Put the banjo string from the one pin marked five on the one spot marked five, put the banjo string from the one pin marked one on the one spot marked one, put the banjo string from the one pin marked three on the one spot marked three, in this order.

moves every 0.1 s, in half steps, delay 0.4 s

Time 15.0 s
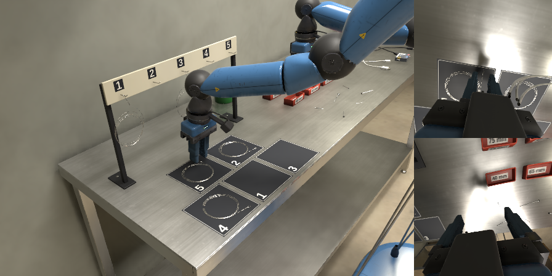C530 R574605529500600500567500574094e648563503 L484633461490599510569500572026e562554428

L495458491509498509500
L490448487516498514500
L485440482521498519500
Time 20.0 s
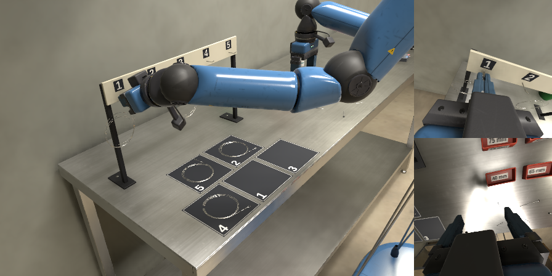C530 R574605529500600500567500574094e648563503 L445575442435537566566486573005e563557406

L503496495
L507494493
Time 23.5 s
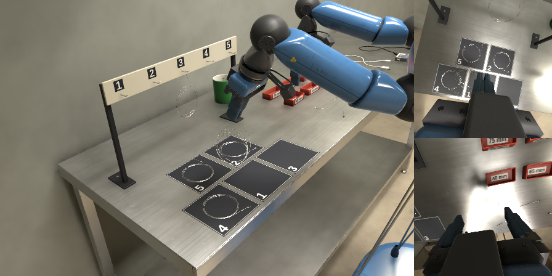C530 R574605529500600500567500574094e648563503 L512592441471591530566496575005e600573411

L498572512486502486500
L496564513491500491500
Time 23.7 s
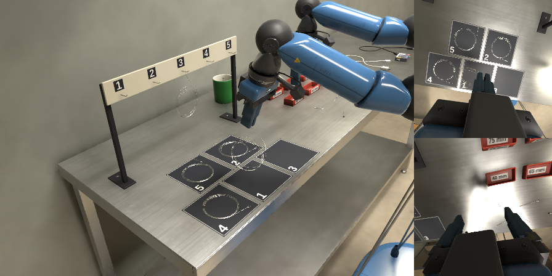C530 R575605529500600500567500574094e648563503 L520600443480596521568498574005e603573411

L498554510
L499546508
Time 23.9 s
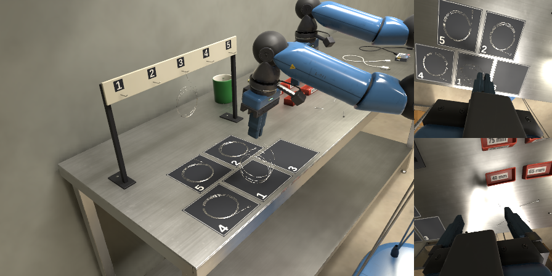C530 R575605529500600500567500574094e648563503 L523610445489599511568499573005e602573413

L499538506
L497530507
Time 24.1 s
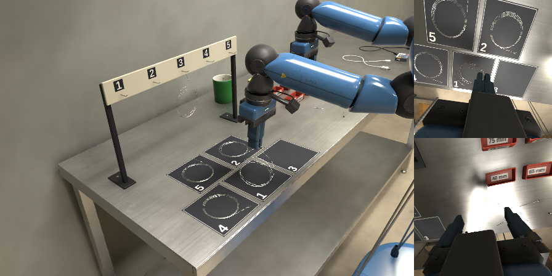C530 R574605529500600500567500574094e648563503 L523618447495600505569500573005e600572414

L497520505
L498512502500500500521
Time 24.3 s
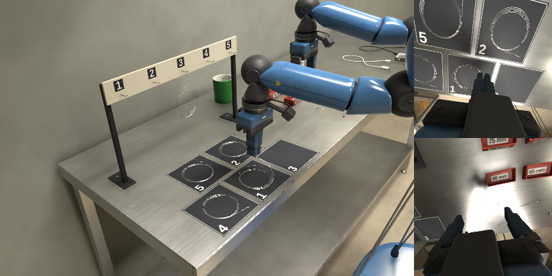C530 R574605529500600500567500574094e648563503 L523625448497600503569500573005e598572415

L500506500
hold
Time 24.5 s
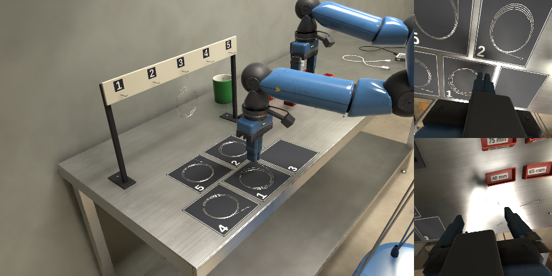C530 R574605529500600500567500574094e648563503 L523629449496600503569500573005e598572416

hold
hold
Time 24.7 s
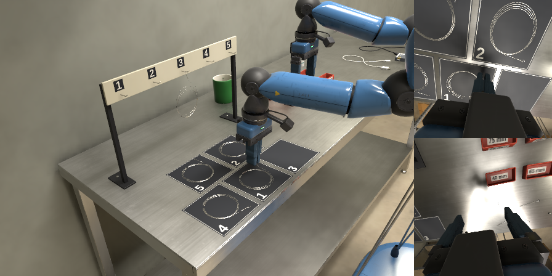C530 R574605529500600500567500574094e648563503 L522632449496600503569500573005e598572416

hold
hold
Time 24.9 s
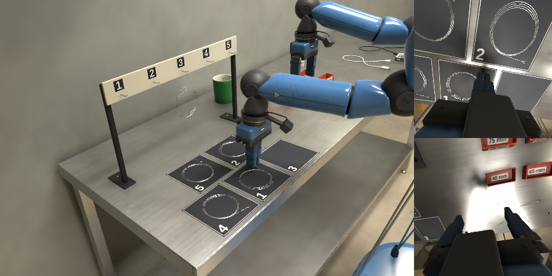C530 R574605529500600500567500574094e648563503 L522633450497600503569500573005e598572416

hold
L500486500502500502500
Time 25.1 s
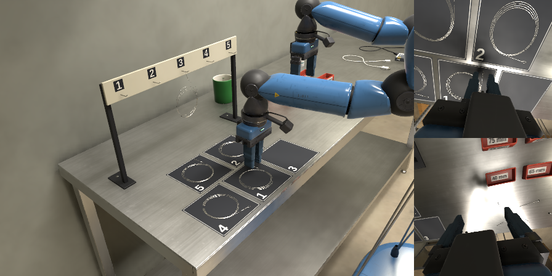C530 R574605529500600500567500574094e648563503 L522633450496600503569500573026e598572416

L498470502505500503500
L491454505512498510500
L483446511519498517500
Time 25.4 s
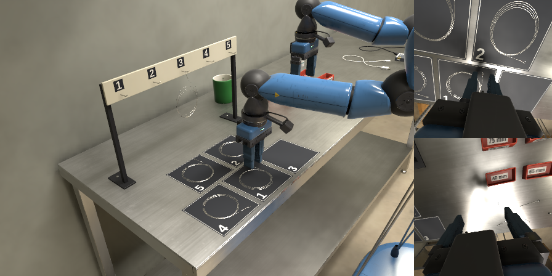C530 R574605529500600500567500574094e648563503 L522633449496600503569500573026e598572416

L480442513523498521500
L474438516526498524500
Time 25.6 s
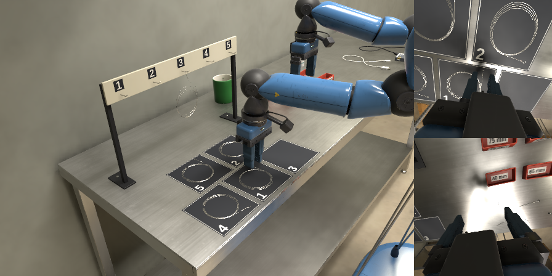C530 R574605529500600500567500574094e648563503 L522632450496600504569500573026e598572416

L470438517528496524500
L469440519528496524500
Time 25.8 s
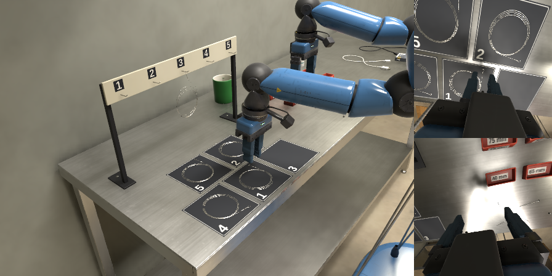C530 R574605529500600500567500574094e648563503 L521627450492599508568499573026e599572415

R500500500 L467442521528498524500
L465442522526498524500
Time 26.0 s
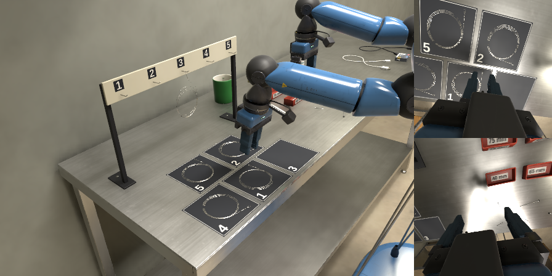C530 R574605529500600500567500574094e648563503 L519620452485597517568498573026e602573413

L463440520526496524500
L463442520528496522500
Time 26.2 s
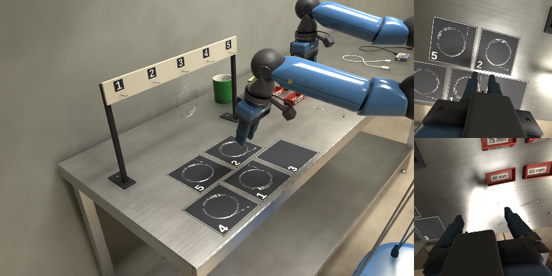C530 R574605529500600500567500574094e648563503 L516613454475593526567497574026e604573412

L463442522528496524500
L461442522526496524500
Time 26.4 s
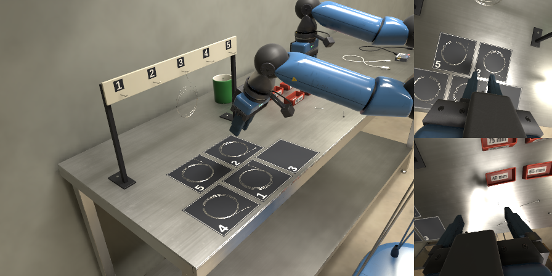C530 R574605529500600500567500574094e648563503 L512607456467587536567495574026e606573411

L461444524526498524500
L459444525528498524500
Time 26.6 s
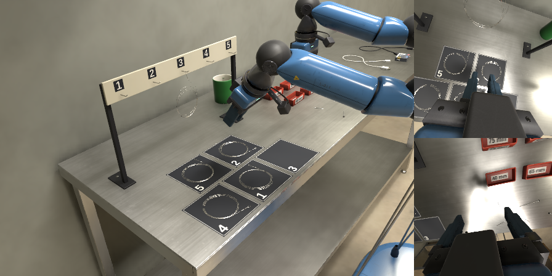C530 R574605529500600500567500574094e648563503 L508600458459580544566493575026e606573411

L457448525528496524500
L457450525526496522500
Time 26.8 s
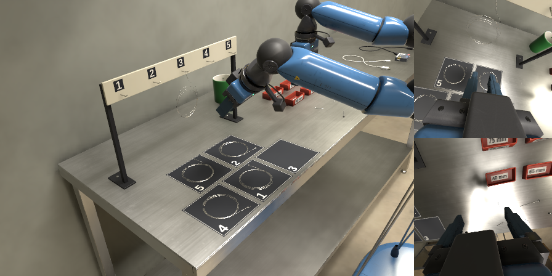C530 R574605529500600500567500574094e648563503 L504594461451571551566491575026e607573411

L461460522519498517500
L467472519512498510500
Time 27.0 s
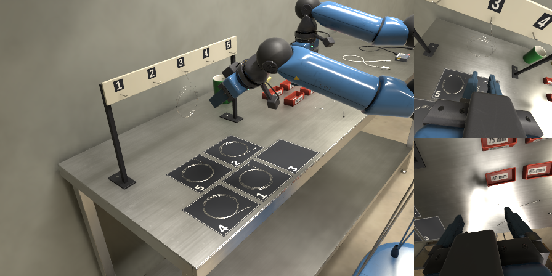C530 R574605529500600500567500574094e648563503 L499588463445561557566490574026e606573411

L476482516505500505500
L486490512
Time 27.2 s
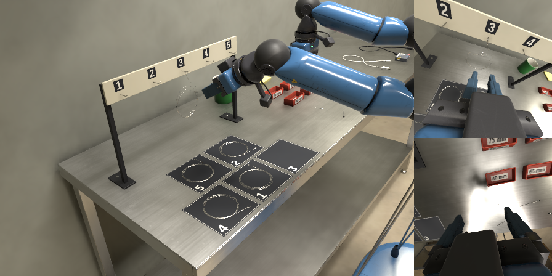C530 R574605529500600500567500574094e648563503 L494582466439549562566487574026e605573411

L493496507
hold
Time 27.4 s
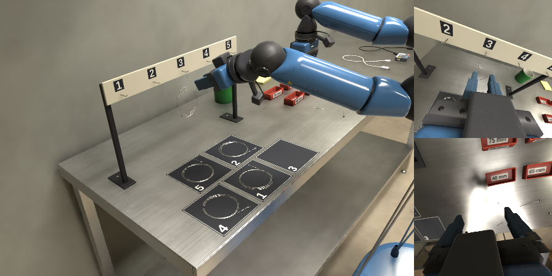C530 R574605529500600500567500574094e648563503 L490577469436540565566486574026e603573411

hold
hold
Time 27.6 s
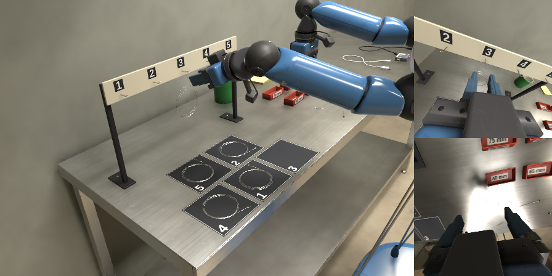C530 R574605529500600500567500574094e648563503 L487575471435537566566486573026e600573412

hold
L491502507500500500488
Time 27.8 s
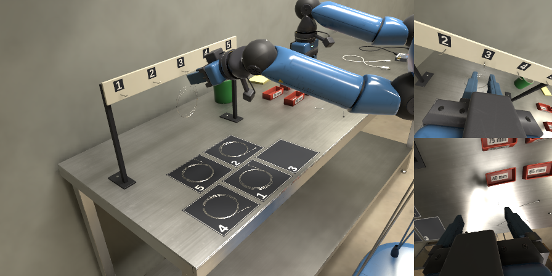C530 R574605529500600500567500574094e648563503 L486575472435537566567486573026e599572413

L482504515
L479504520
L479502520
